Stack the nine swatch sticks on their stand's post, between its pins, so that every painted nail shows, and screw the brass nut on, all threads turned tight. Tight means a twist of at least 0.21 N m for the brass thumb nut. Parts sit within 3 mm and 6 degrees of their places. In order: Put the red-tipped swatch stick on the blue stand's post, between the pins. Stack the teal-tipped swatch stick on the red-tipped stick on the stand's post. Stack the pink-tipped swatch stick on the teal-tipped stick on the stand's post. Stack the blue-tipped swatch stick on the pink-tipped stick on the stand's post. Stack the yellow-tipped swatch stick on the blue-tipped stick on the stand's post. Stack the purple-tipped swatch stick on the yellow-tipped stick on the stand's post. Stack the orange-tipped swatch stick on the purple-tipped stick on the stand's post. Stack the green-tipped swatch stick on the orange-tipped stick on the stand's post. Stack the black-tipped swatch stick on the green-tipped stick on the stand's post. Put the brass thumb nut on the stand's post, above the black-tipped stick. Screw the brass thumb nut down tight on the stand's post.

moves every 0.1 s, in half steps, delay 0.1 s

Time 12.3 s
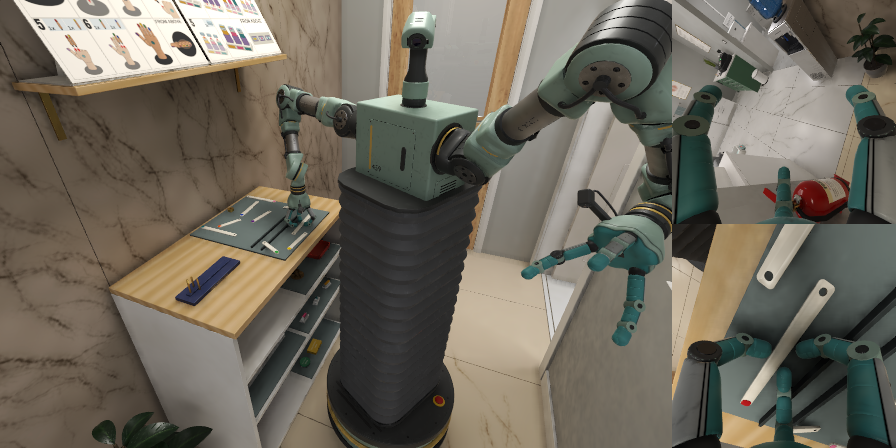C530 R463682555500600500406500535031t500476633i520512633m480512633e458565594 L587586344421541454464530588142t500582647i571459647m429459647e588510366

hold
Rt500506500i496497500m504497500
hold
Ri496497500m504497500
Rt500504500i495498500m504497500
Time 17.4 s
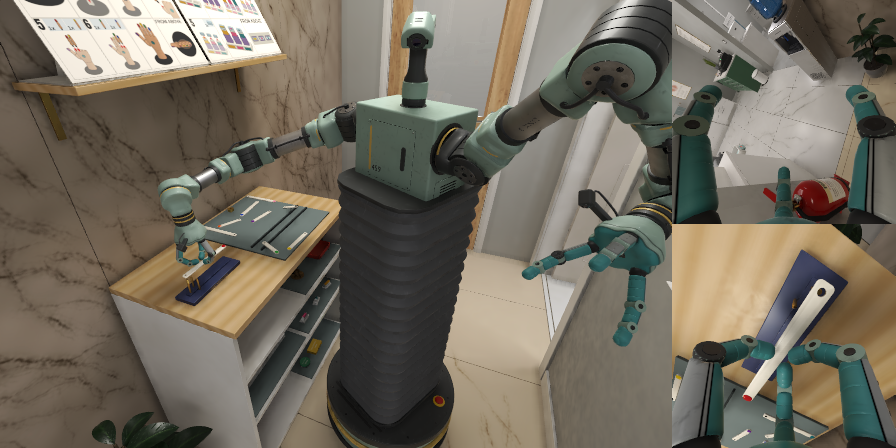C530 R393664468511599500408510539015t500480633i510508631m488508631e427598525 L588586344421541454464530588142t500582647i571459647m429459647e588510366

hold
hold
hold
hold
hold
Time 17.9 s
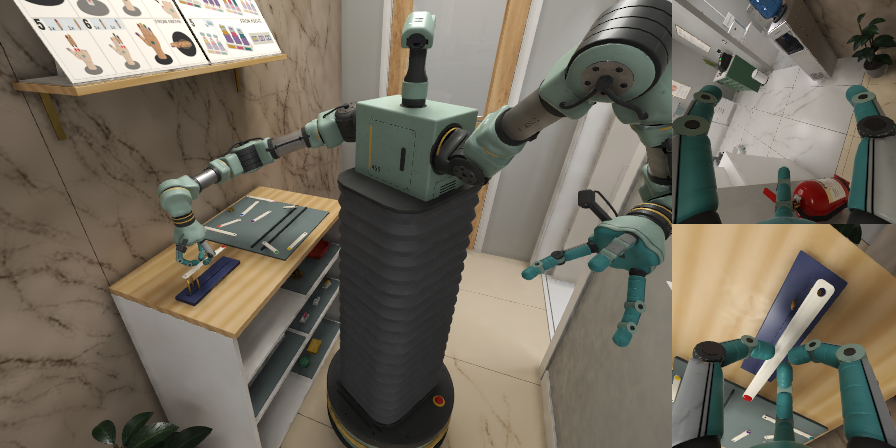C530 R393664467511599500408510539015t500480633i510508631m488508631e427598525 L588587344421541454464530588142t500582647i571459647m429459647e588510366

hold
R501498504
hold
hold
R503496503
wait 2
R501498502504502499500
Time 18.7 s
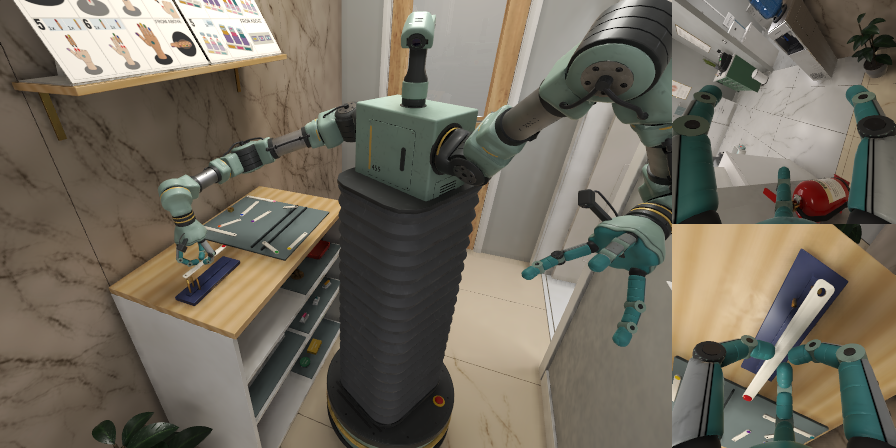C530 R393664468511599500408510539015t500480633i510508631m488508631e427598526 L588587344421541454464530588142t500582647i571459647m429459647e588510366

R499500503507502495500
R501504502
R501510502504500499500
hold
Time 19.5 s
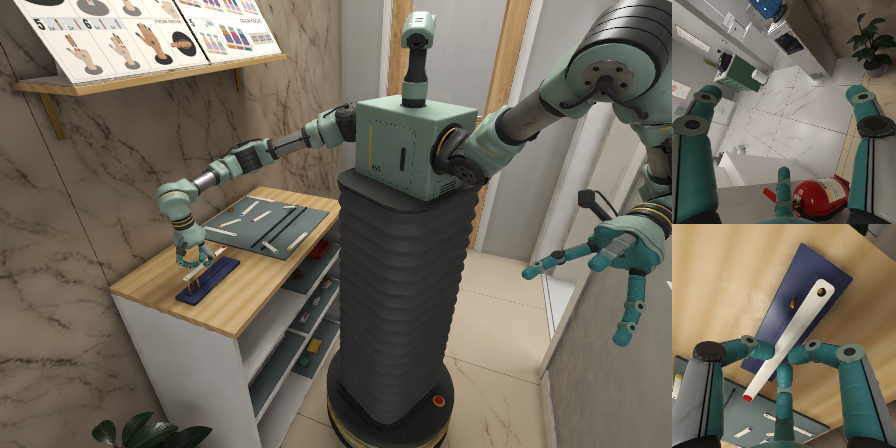C530 R393667468513599503409510540015t500480633i510508631m488508631e427598522 L588586344421541454464530588142t500582647i571459647m429459647e588510366

R503506501
R501504502
hold
R501498504
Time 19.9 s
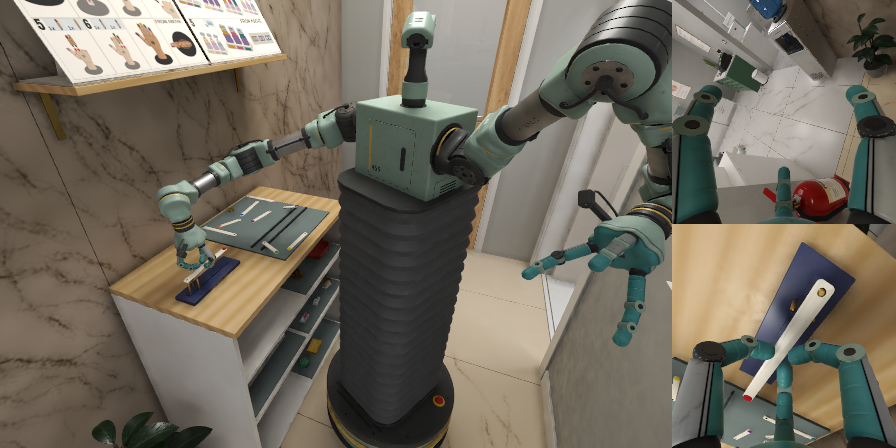C530 R393668468513599503409510540015t500480633i510508631m488508631e428599522 L588587343421541454464530588142t500582647i571459647m429459647e588510366

hold
hold
R501502504
R501508502502500499500
R503518501
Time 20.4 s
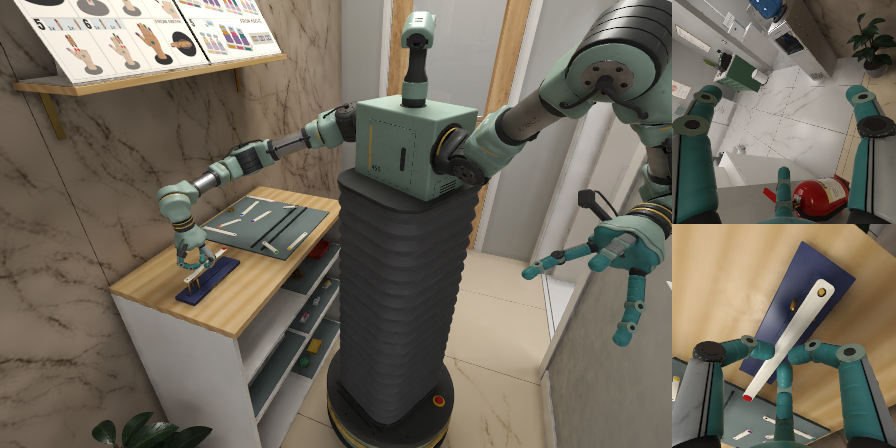C530 R393668468513599503409510540015t500480633i510508631m488508631e428599522 L588587344421541454464530588142t500582647i571459647m429459647e588510366

R503526501
R503530503
R501532504
R501532502
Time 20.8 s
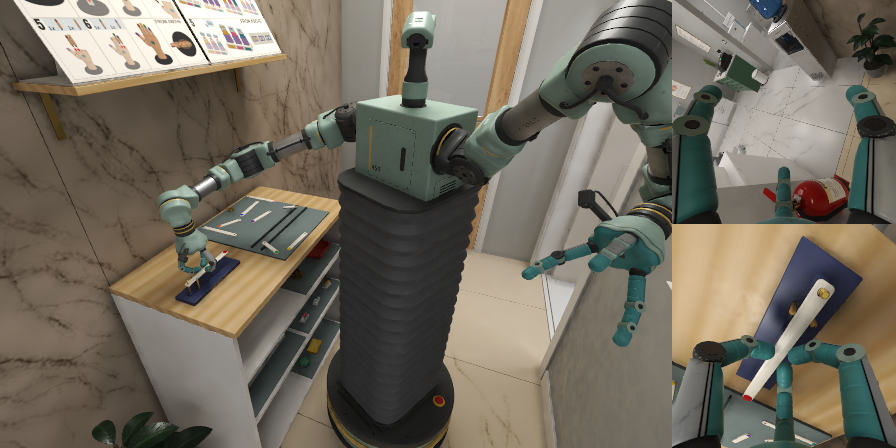C530 R393674468513599504409510540015t500480633i510508631m488508631e428601520 L588587343421541454464530588142t500582647i571459647m429459647e588510366

R501532502
R501524502
R503516503
hold
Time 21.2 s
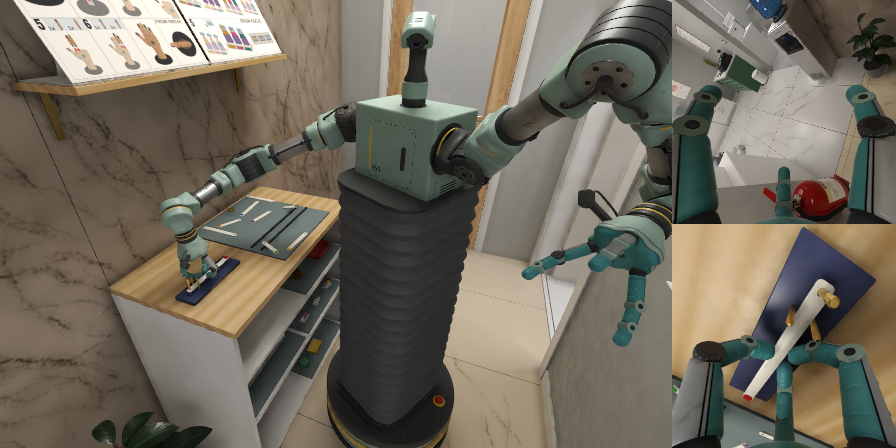C530 R393679468513599504409510540015t500480633i510508631m488508631e429604519 L588587343421541454464530588142t500582647i571459647m429459647e588510366

hold
R501498502
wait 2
Rm501498499
Rt500502498i502499500m499500500
Rt500499499i506502501m495502501
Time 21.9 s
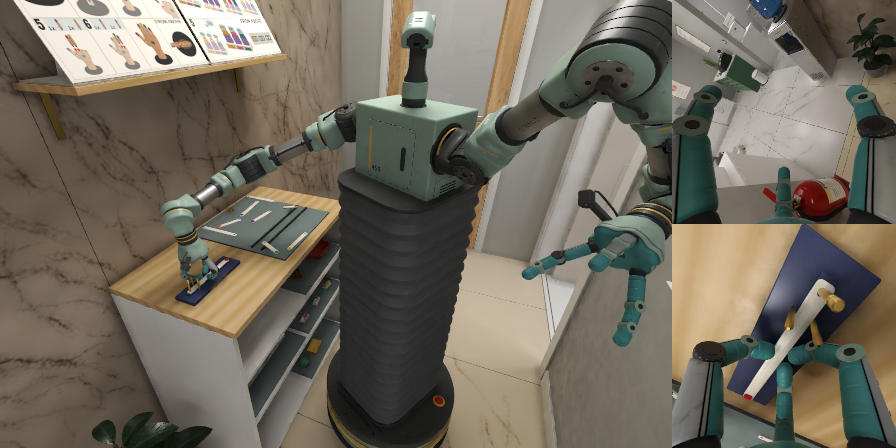C530 R393679468513599504409510540015t500480633i510508631m488508631e430604519 L588587343421541454464530588142t500582647i571459647m429459647e588510366

Rt500496500i510504502m492504502
Ri510504501
Rt500497500i506503501
Rm498501500
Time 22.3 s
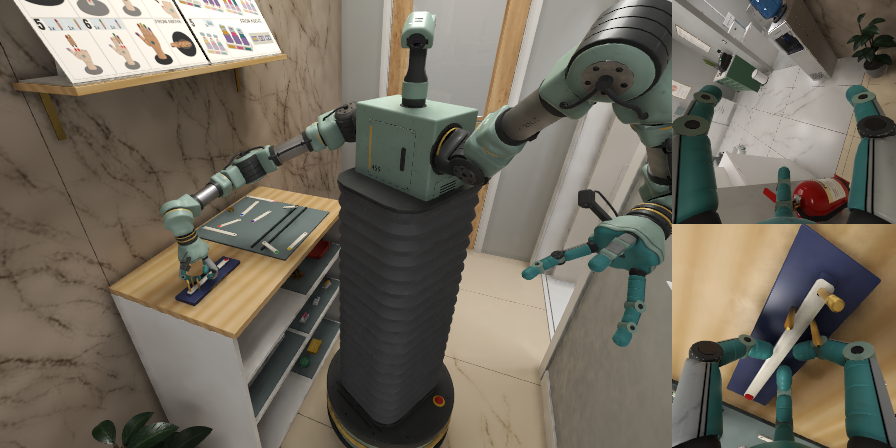C530 R393679468513599504409510540029t500477633i519511632m481511633e430604519 L588587343421541454464530588142t500582647i571459647m429459647e588510366

hold
R503496501
R503486503e502502499
R502474506499504503500
R500458513498516507500
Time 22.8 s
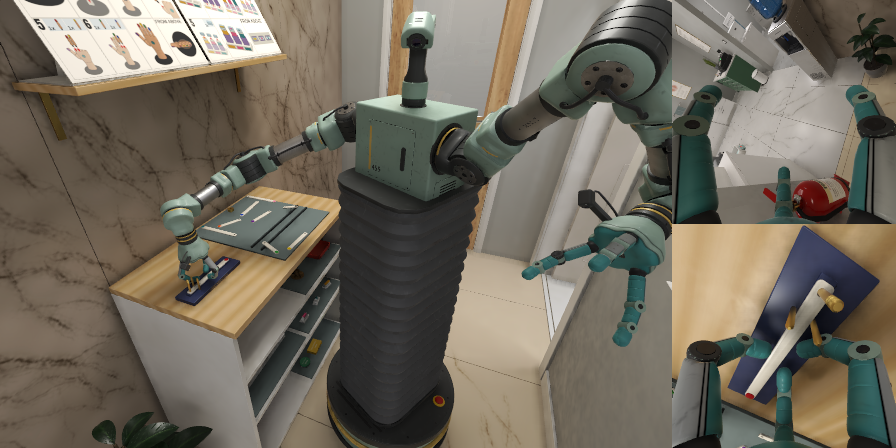C530 R393677468512599503409510541031t500476632i521512633m480512633e430604519 L588587343421541454464530588142t500582647i571459647m429459647e588510366

R499448522500534511500
R498446537499560515500
R496454548498582518500
R496470561495600521500
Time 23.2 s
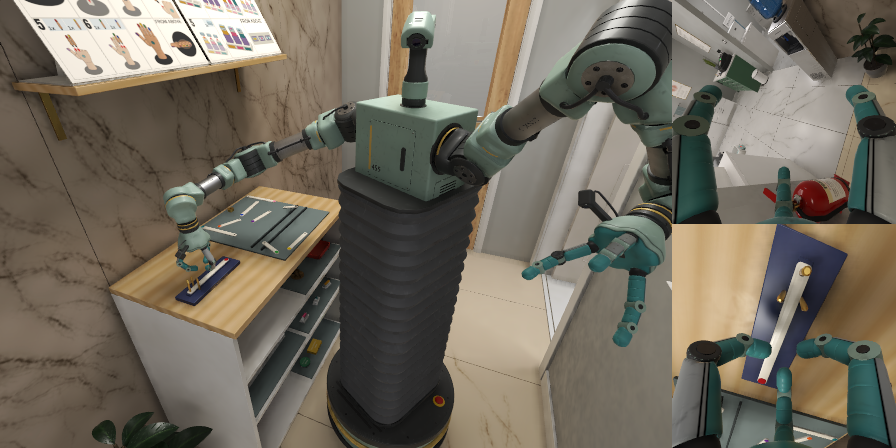C530 R392669473505600501424503565031t500476632i521512633m480512633e429602530 L588587343421541454464530588142t500582647i571459647m429459647e588510366

R495482563494610524500
R495492568489616523500
R494494566485618524500
R494496566482618521500e528506577
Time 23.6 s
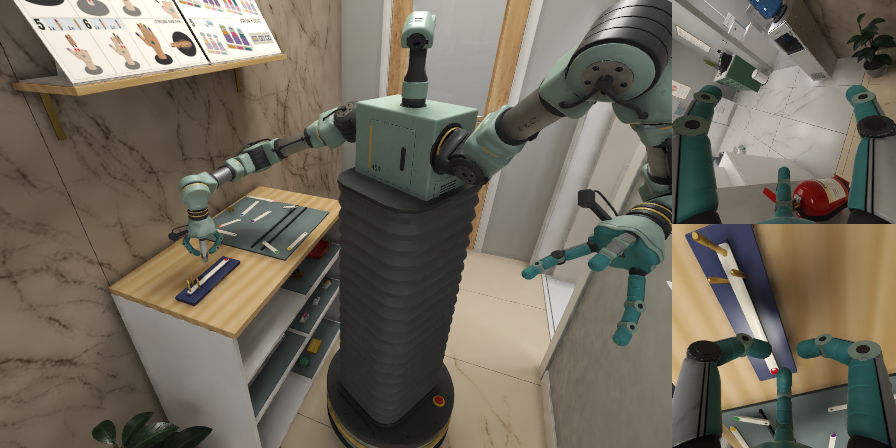C530 R390667484490599497481501598031t500476632i521512633m480512633e434605546 L588586344421541454464530588142t500582647i571459647m429459647e588510366

R495496563480616520500e526496573
R494498566476616517500e524492566
R494500566475616513500
R494500566474616509500
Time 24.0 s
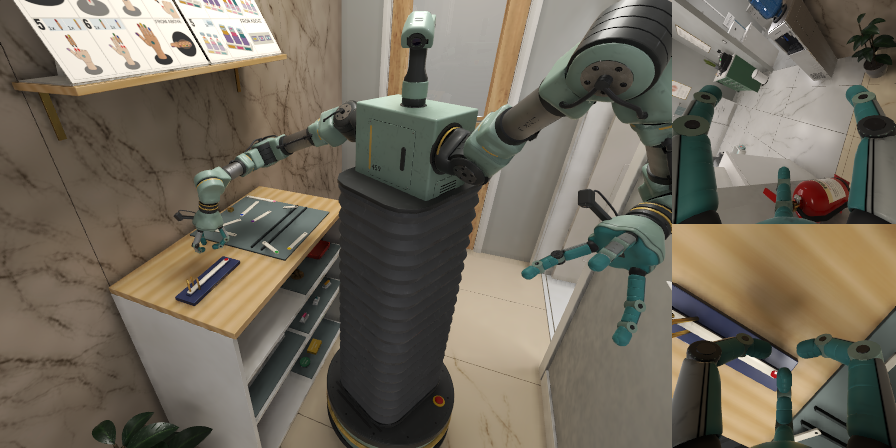C530 R389667496475597496554517582031t500476632i521512633m480512633e438604558 L588586344421541454464530588142t500582647i571459647m429459647e588510366

R493500564472614506500e522498543
R493500564472614504500
R493502564471614502500
R493504564470614500500
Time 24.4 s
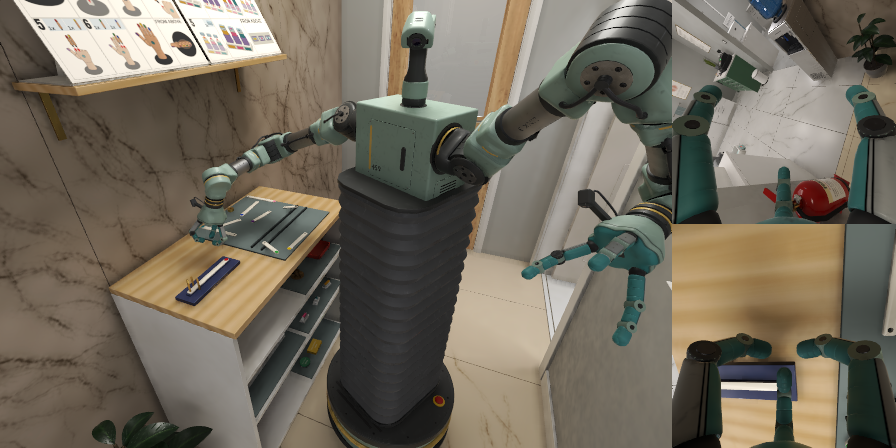C530 R387667506471596498590527535031t500476632i521512633m480512633e442604566 L587586344421541454464530588142t500582647i571459647m429459647e588510366

R491504565470614500500e519498529
R491504565471614497500e516496526
R491504565472614493500
R491506565473614489500e509500514
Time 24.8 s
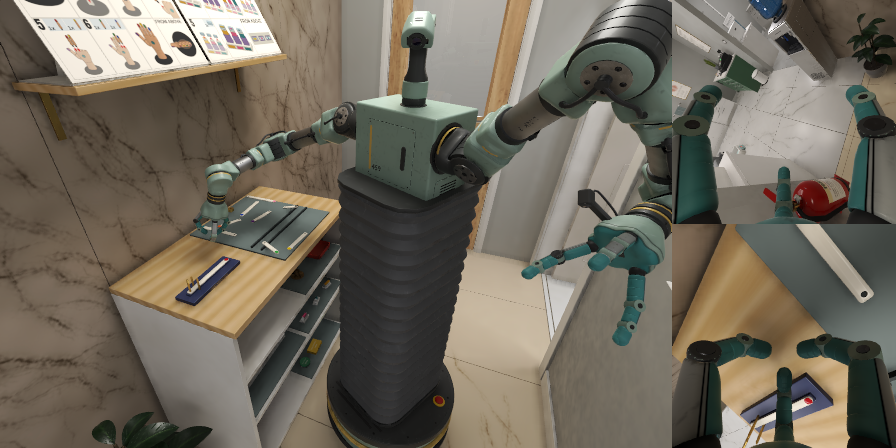C530 R385669518473596501588525459031t500476632i521512633m480512633e446604571 L588586344421541454464530588142t500582647i571459647m429459647e588510366

R491506565474614486500e506496511
R490506567478614485500
R489506565479616482500
R491510565481616481500
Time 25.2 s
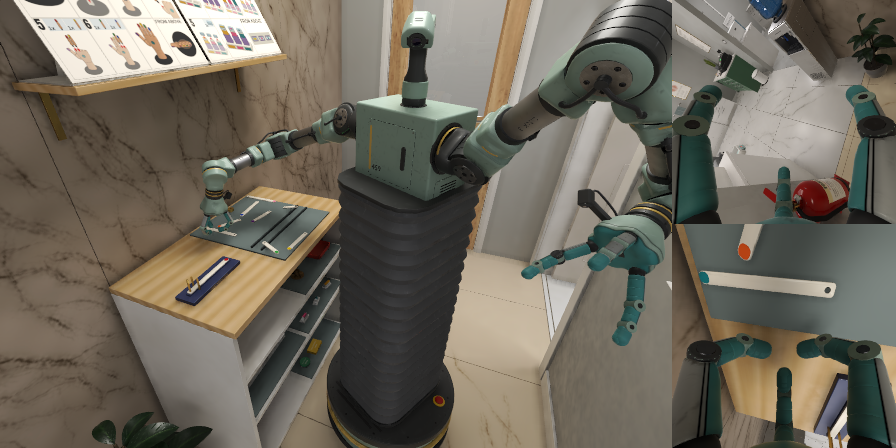C530 R384670528482598502550511414031t500476632i521512633m480512633e447604573 L587586344421541454464530588142t500582647i571459647m429459647e588510366

R491510563483616483500e495502493
R493508562488610483500
R493508558490602484500
R495510544493580486500
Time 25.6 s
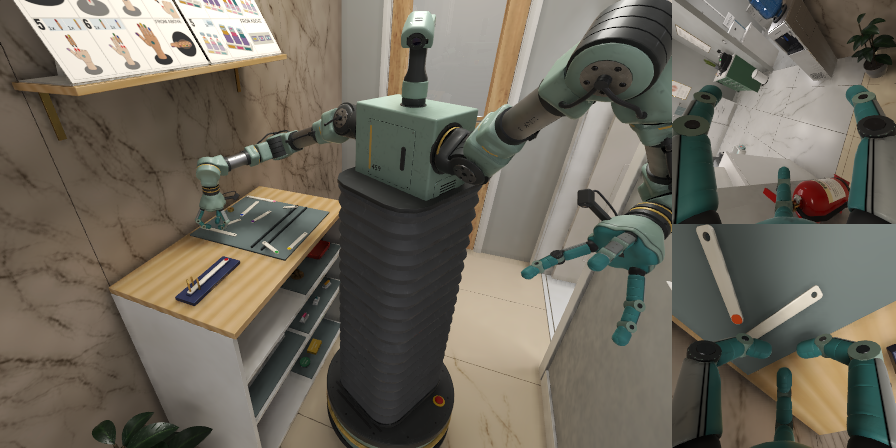C530 R382673539495600501479500402031t500476632i521512633m480512633e447604572 L587586344421541454464530588142t500582647i571459647m429459647e588510366

R496516531496558489500
R500516517499532492500e490504484 L503498501
R501516510501516496500e492500490
R501510504
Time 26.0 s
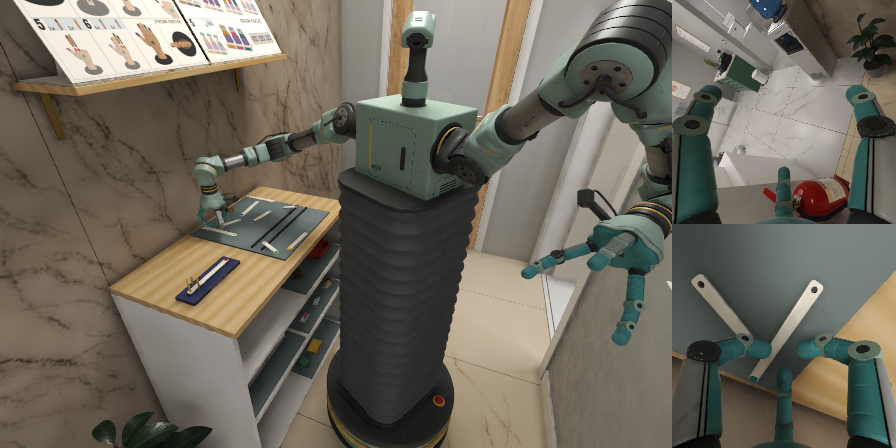C530 R382676542500600500460500408031t500476632i521512633m480512633e446605570 L587586344421541454464530588142t500582647i571459647m429459647e588510366

hold
hold
R503498501
hold
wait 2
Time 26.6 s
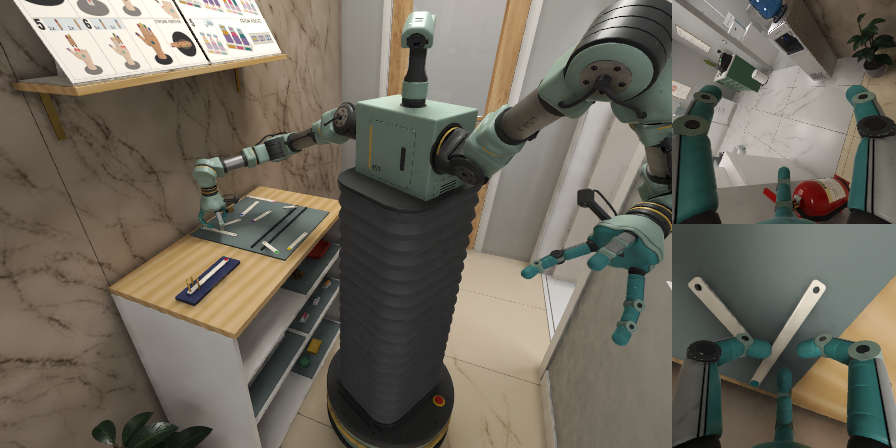C530 R382677542500600500460500408031t500476632i521512633m480512633e445605570 L587586344421541454464530588142t500582647i571459647m429459647e588510366

hold
R502498499
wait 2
R503508497
R503518497499500503500
R503528497
R502528499
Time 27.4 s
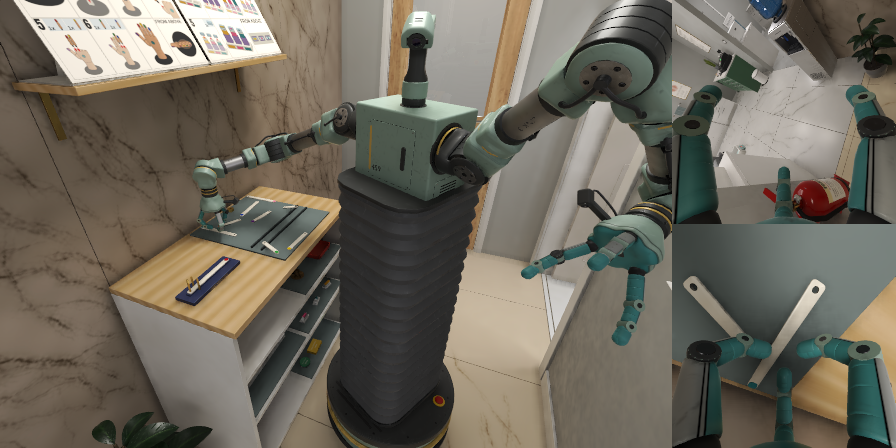C530 R382679542500600500460500408031t500476632i521512633m480512633e446607569 L587586344421541454464530588142t500582647i571459647m429459647e588510366

R502522499
R503514501
hold
hold
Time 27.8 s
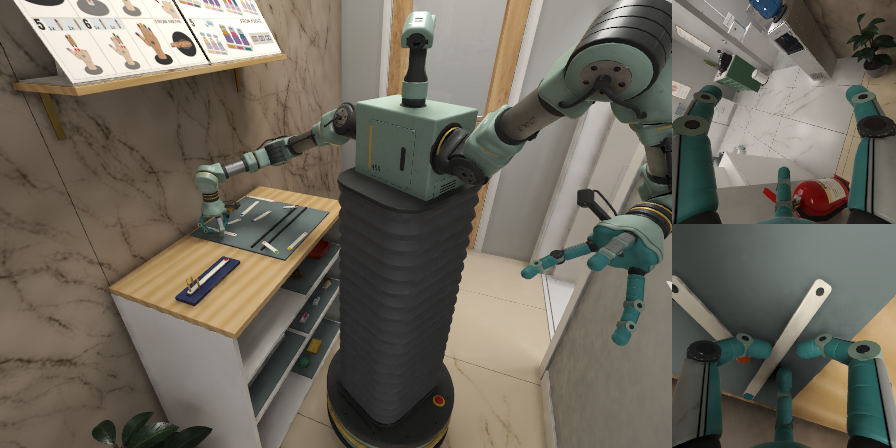C530 R382683542499600500460499408031t500476632i520512632m480512633e446609568 L587586344421541454464530588142t500582647i571459647m429459647e588510366

hold
Rt500506500i496497500m504497500
hold
hold
Rt500503500i496498500m504498500
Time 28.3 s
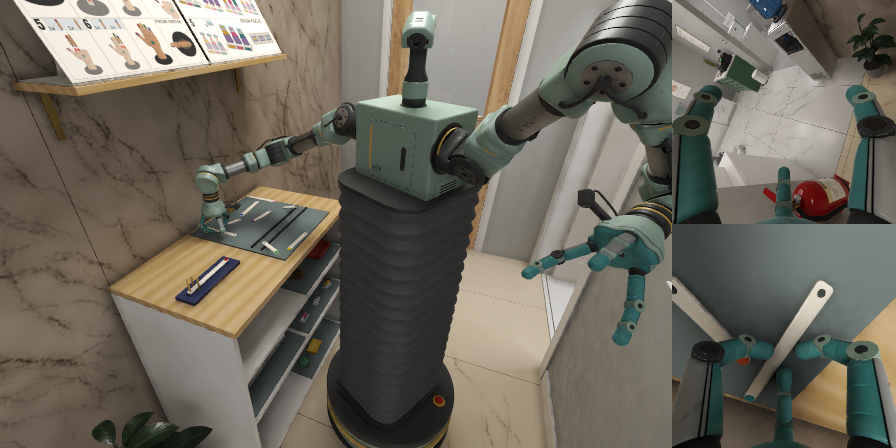C530 R382683542499600500460499408023t500481632i517510632m483510633e446609568 L587586344421541454464530588142t500582647i571459647m429459647e588510366

Rt500498500i496498500m504497500
Ri500499500m505497500
Ri501500500
Rm505497500
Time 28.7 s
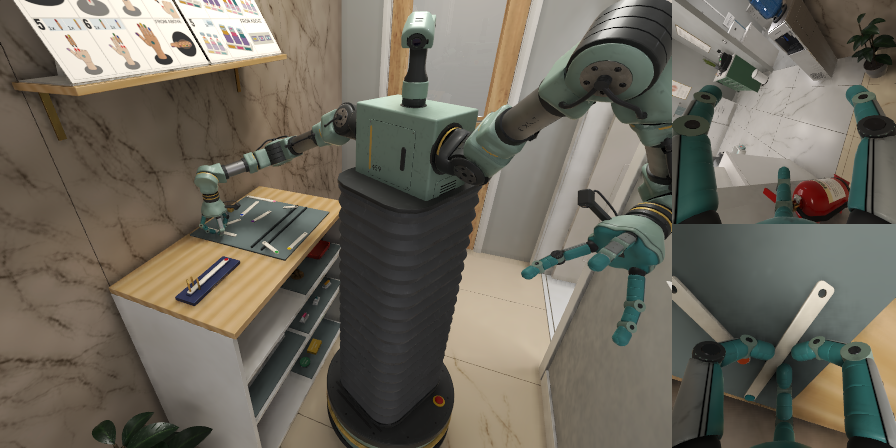C530 R381682542499600500460499408020t500479633i517509633m488508633e446609568 L587586344421541454464530588142t500582647i571459647m429459647e588510366

hold
Rt500501500i499499500m501499499
Rt500504498i496498497m503498497
Ri495497497m503497497
R503496501
R502492499t500503499i498498499
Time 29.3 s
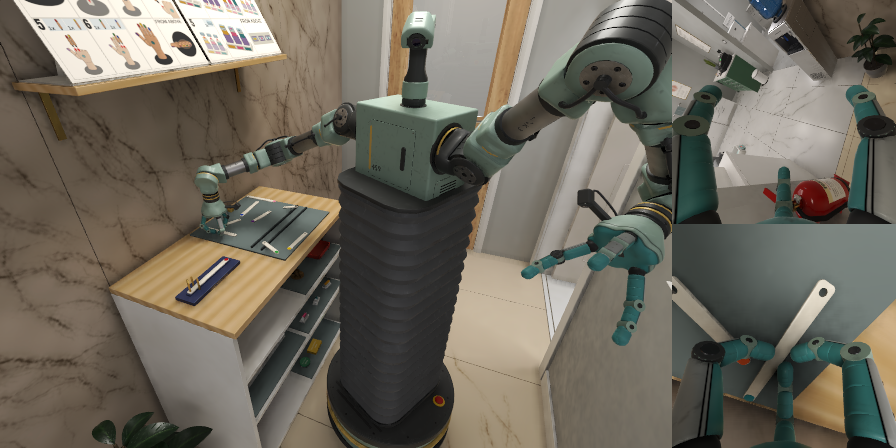C530 R382683542499600500460499408017t500480632i513509631m489508632e446609568 L587586344421541454464530588142t500582647i571459647m429459647e588510366

R502482499i499498500
R502472499
R503464501
R503462501t500504498m500496499
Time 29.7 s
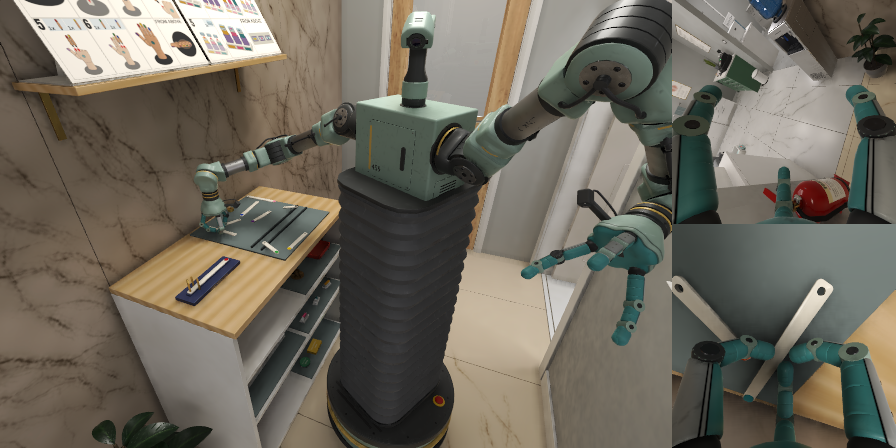C530 R382679542499600500460499408016t500480632i513508631m490508632e446607569 L587586344421541454464530588142t500582647i571459647m429459647e588510366

R503468501
R503476501
R503484501
hold
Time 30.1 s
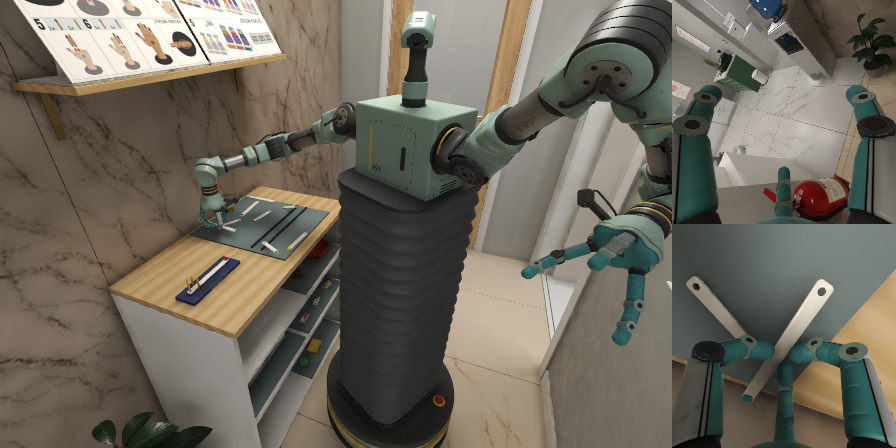C530 R382675542499600500460499408016t500480633i512508631m490508632e446605571 L587586344421541454464530588142t500582647i571459647m429459647e588510366

hold
hold
R502494499501496502500
R504490494501488504500
R505486483503468508500i501498500m499496500
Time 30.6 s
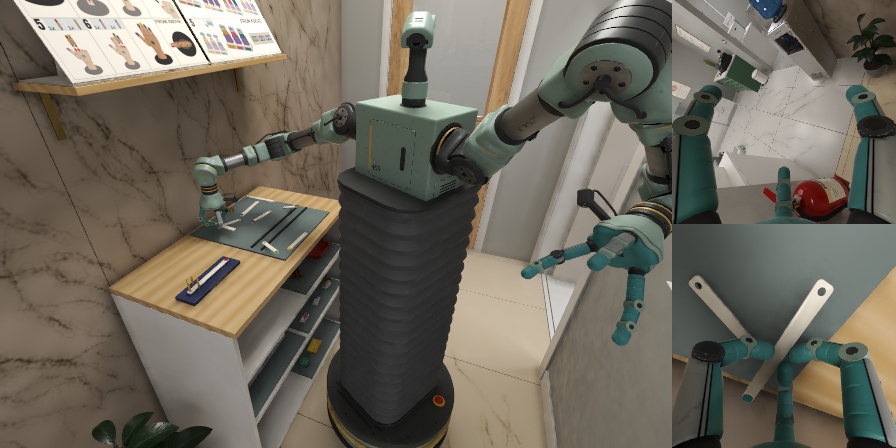C530 R382674541498600500464499407016t500480633i512508631m490508632e446604571 L587586344421541454464530588142t500582647i571459647m429459647e588510366

R509486471504448511500
R510484458505422515500
R511482449509404518500
R513480442511394519500
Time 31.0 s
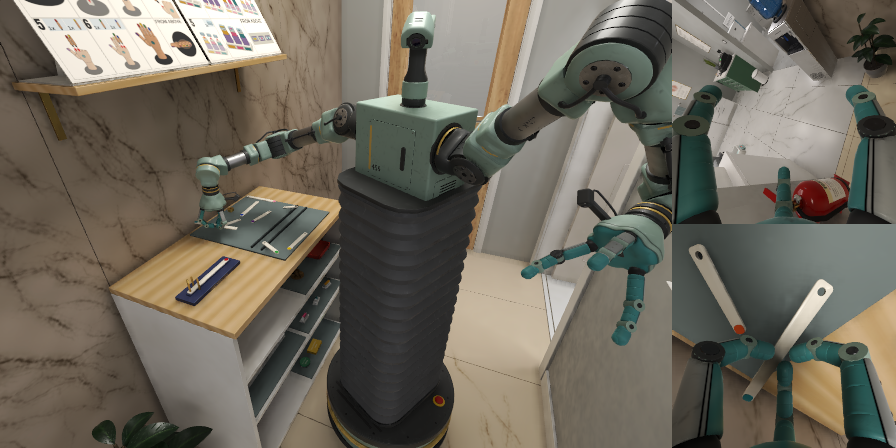C530 R383672535490600501501501400016t500480633i513508631m489507632e446602573 L587586344421541454464530588142t500582647i571459647m429459647e588510366

R514480440514390521500
R513482440516388520500
R513482440518388519500
R513484440520388520500
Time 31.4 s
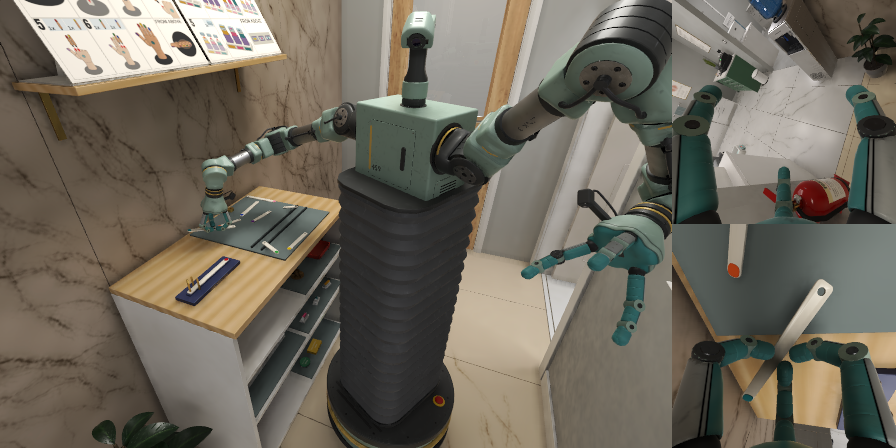C530 R384669525478598499562513422016t500480633i513508631m489507632e446599574 L587586344421541454464530588142t500582647i571459647m429459647e588510366

R513484440524388519500
R514484438525388516500
R512484438526390514500
R513486440527390510500
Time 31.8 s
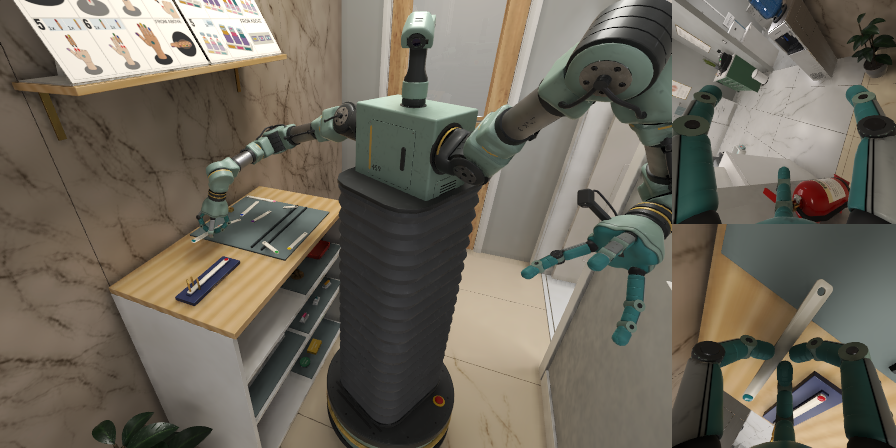C530 R386667514470595496594529480016t500480633i513508631m489507632e444598573 L587586344421541454464530588142t500582647i571459647m429459647e588510366

R511488441528390507500
R511488441528390507500
R510488439528390507500
R510488439527390505500
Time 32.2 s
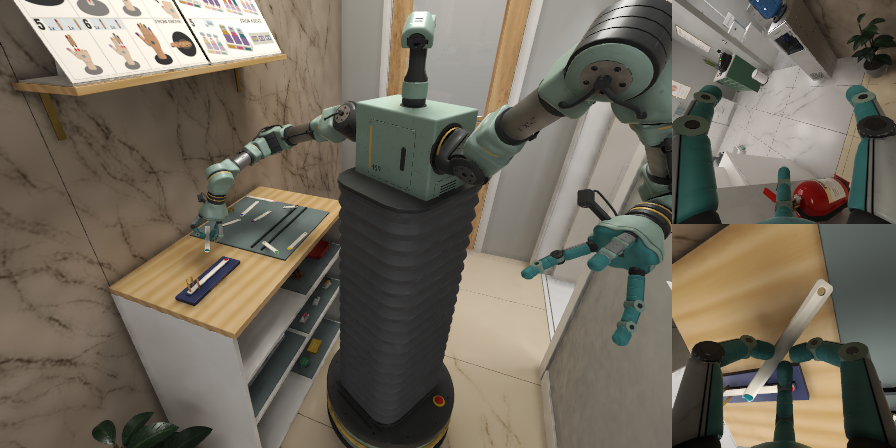C530 R387665503470595492584531545016t500480633i513508631m489507632e441597568 L587586344421541454464530588142t500582647i571459647m429459647e588510366

R510490439527390503500
R511490441525390499500
R510492439525388498500
R509492442524386496500
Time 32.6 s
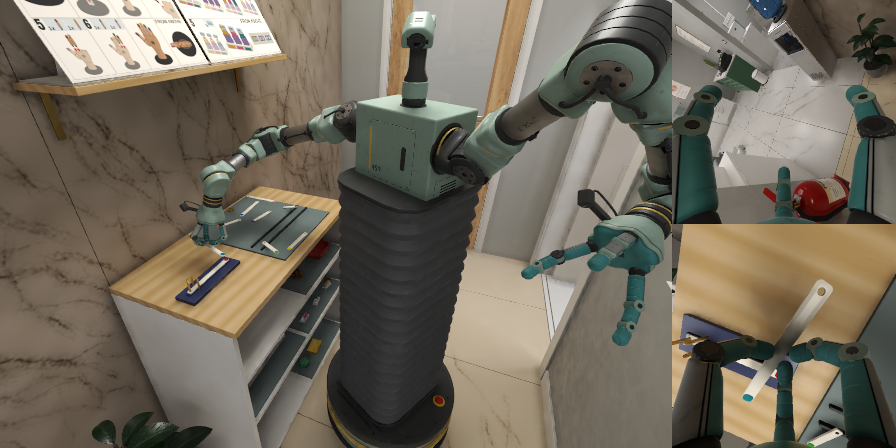C530 R389664491477597488530518594016t500480633i513508631m489507632e436596561 L587586344421541454464530588142t500582647i571459647m429459647e588510366

R508492440523386492500
R508492440520386491500
R508492440517386488500
R508494440514384486500
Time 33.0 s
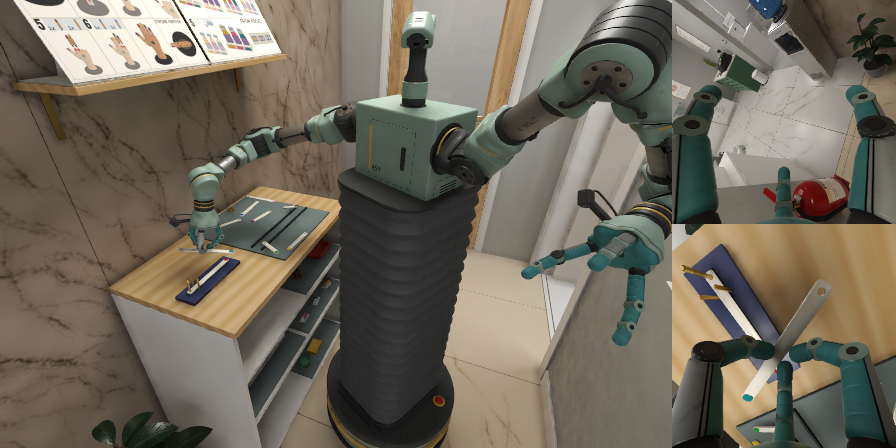C530 R391664482489599489472508596016t500480633i513508632m489507632e431594550 L587586344421541454464530588142t500582647i571459647m429459647e588510366

R508494440510386488500
R507494442507390489500
R507496449505400490500
R505498460503422490500
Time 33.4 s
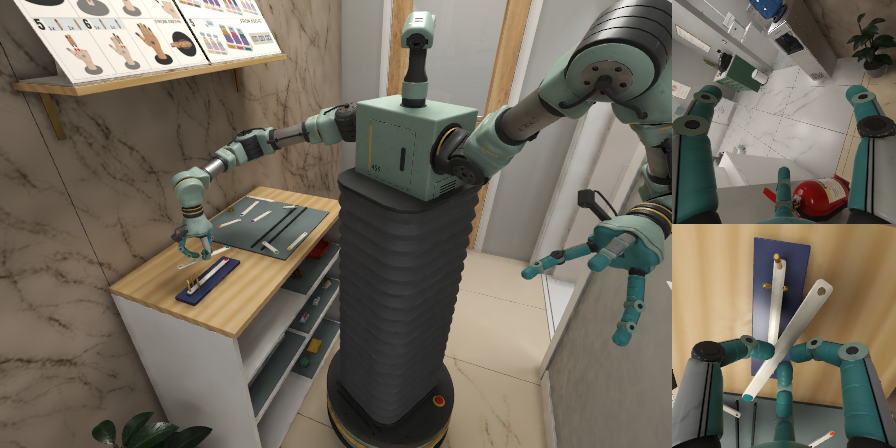C530 R392663472503600492420508560016t500480633i513508632m489507632e427592536 L587586344421541454464530588142t500582647i571459647m429459647e588510366

R505502473501444491500
R503504486500468494500
R502506495
R503506501
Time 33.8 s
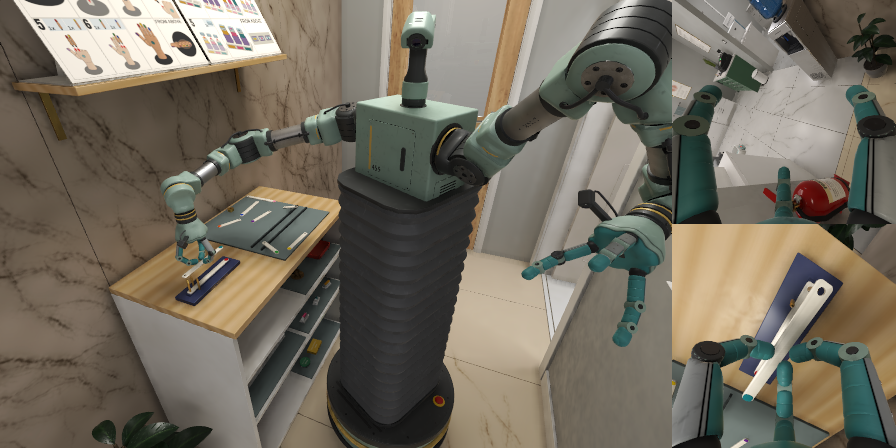C530 R393664468510599494408511537016t500480633i513508632m489507632e426591529 L588587343421541454464530588142t500582647i571459647m429459647e588510366

R503506501
hold
hold
hold
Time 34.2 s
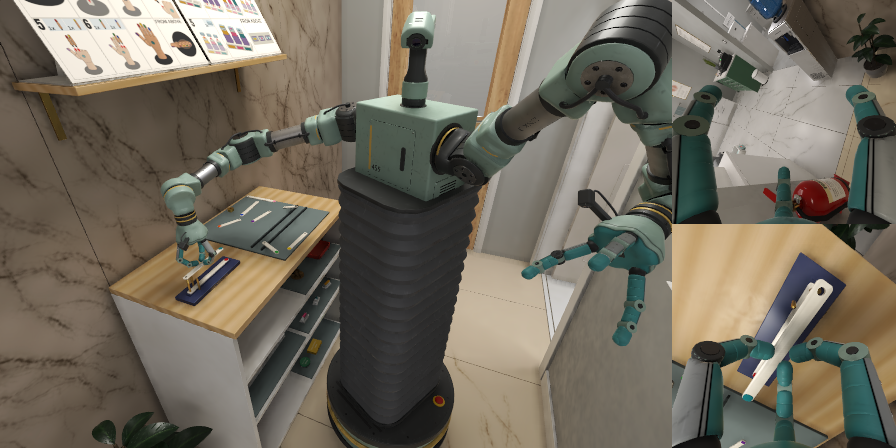C530 R393665468510599494408511537016t500480633i513508632m489507632e426591529 L588586344421541454464530588142t500582647i571459647m429459647e588510366

hold
R501500504
R501504504502500499500
R501508504
R503508501
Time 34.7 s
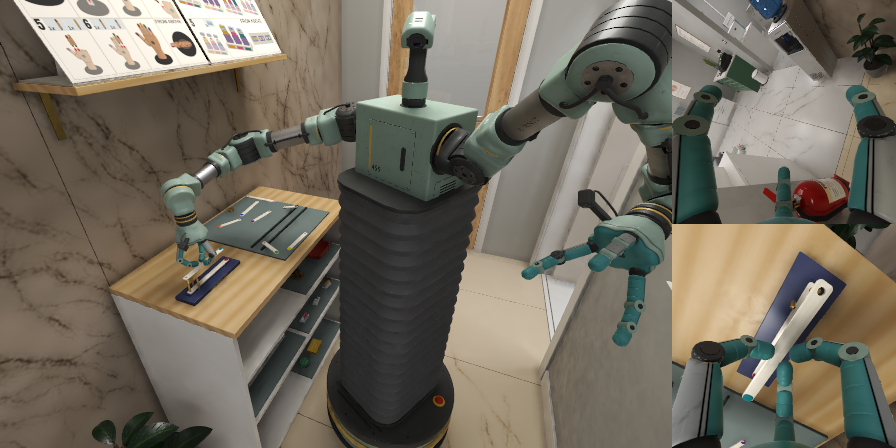C530 R393666468510599495408511537016t500480633i513508632m489507632e426592528 L588586344421541454464530588142t500582647i571459647m429459647e588510366

R501508502
R501506502
R501504502
hold
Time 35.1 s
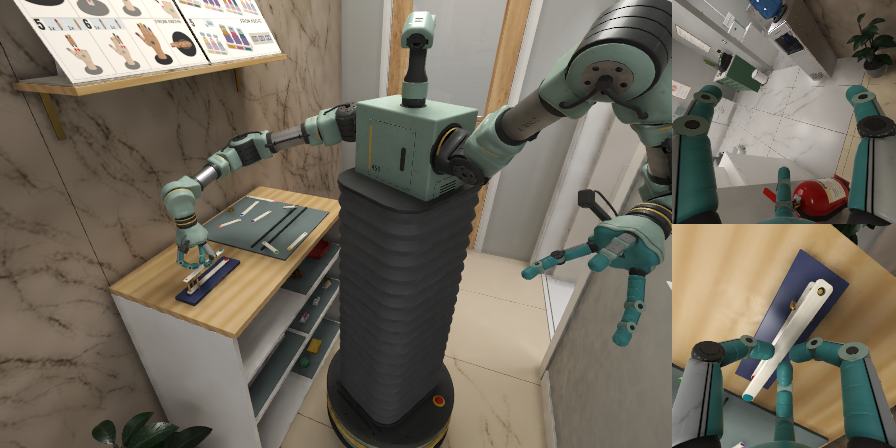C530 R393668468510599495408511537016t500480633i513508632m489507632e426593528 L588586344421541454464530588142t500582647i571459647m429459647e588510366

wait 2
R503502501
R503508501
R503518501
R503524503
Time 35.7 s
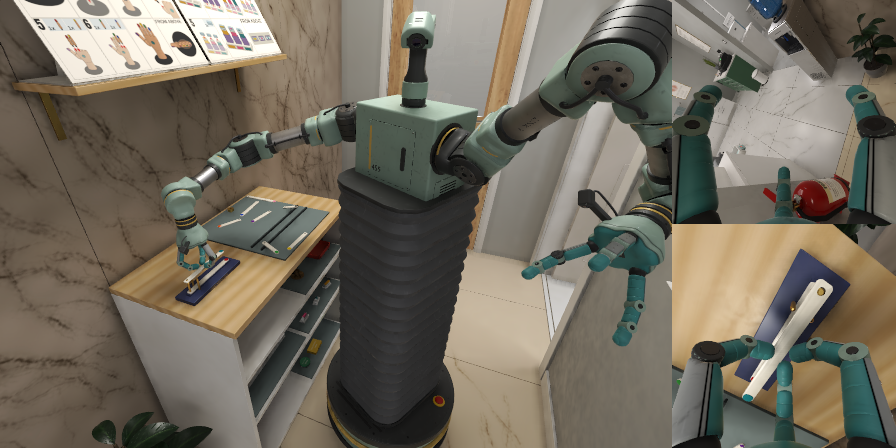C530 R393669468510599495408511537016t500480633i513508632m489507632e426593527 L588586344421541454464530588142t500582647i571459647m429459647e588510366

R503528503
R501528502
R501528502
R501528502
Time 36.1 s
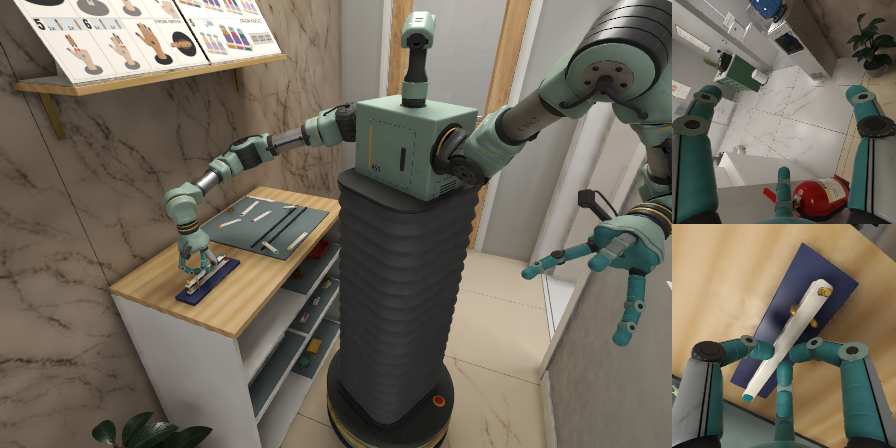C530 R393675468510599495408511537016t500480633i513508632m489507632e427596526 L588586344421541454464530588142t500582647i571459647m429459647e588510366

R501522504
R503514501
hold
hold
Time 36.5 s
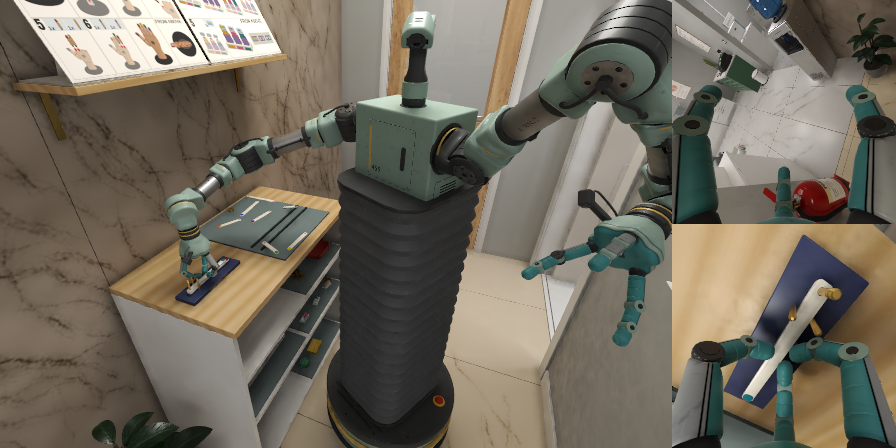C530 R393678468510599495408511537016t500480633i513508632m489507632e427598525 L588586344421541454464530588142t500582647i571459647m429459647e588510366

hold
Rt500503498m500497499
Rt500501499i500499500m500499500
Rt500499500i501500500m499500500
Rt500498500i502501500m498501500
Rt500496500i504502500m496502500
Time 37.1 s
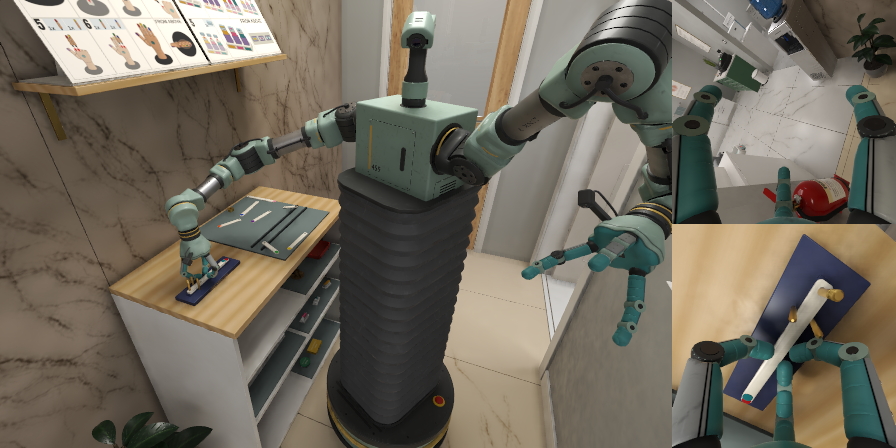C530 R393678468510599495408511537018t500479633i514508632m489507632e427598525 L588586344421541454464530588142t500582647i571459647m429459647e588510366

Rt500495500i506504500m492505500
Rt500498500i505503501m492504500
Ri504502501
Rt500501500
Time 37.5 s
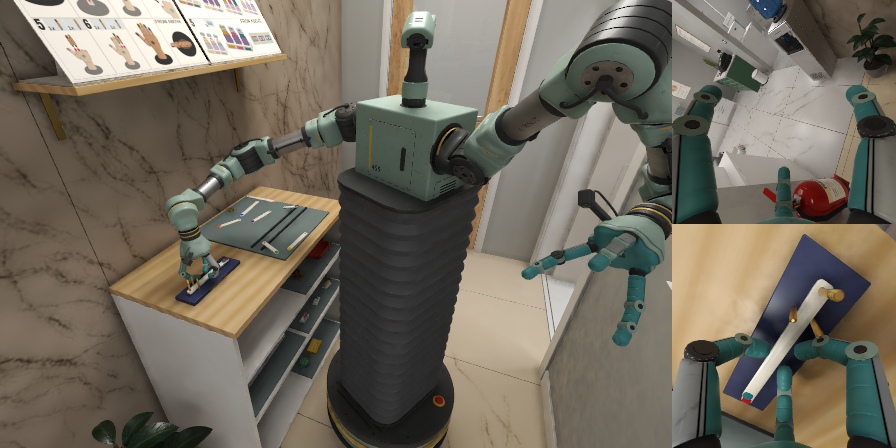C530 R393678468510599495408511537030t500476633i519511632m481512632e427598525 L588586344421541454464530588142t500582647i571459647m429459647e588510366

hold
R501496502
R501486504498500501500
R503474509497502503500
R506460528496508508500
